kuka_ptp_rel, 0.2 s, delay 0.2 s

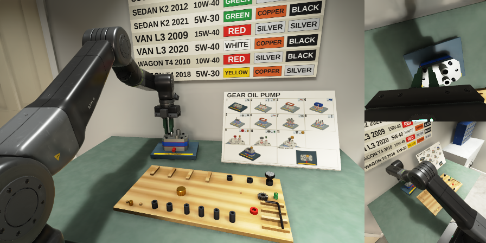R joints -4 69 35 0 76 12, 786 -9 95, 0 0 -100, -13 -99 0, 14. Torso joints 529. Base. Camera -94 -308 410, 93 25 -28, 24 -97 -5

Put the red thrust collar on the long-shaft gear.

PTP_REL {A1 -0.07, A2 -0.07, A3 0.10, A4 0.01, A5 -0.02, A6 -0.12}
GRIP(3.0)
